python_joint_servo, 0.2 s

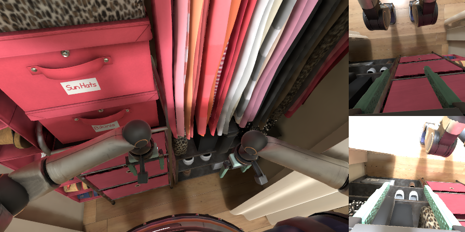R joints 4 56 -38 116 44 -80 43, 292 -289 216, 0 0 -100, 0 100 0, 80. L joints 50 16 -77 101 52 -96 78, 347 16 291, 0 0 -100, 0 100 0, 80. Torso joints 294. Camera 113 -18 867, 60 -14 -79, -24 -97 0
right.servo_j([0.071, 0.974, -0.669, 2.018, 0.777, -1.401, 0.749])
right.gripper.move(0.080)
left.servo_j([0.876, 0.271, -1.351, 1.755, 0.914, -1.684, 1.370])
left.gripper.move(0.080)
torso.move(0.294)

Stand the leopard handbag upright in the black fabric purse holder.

right.servo_j([0.076, 0.955, -0.678, 2.010, 0.732, -1.404, 0.772])
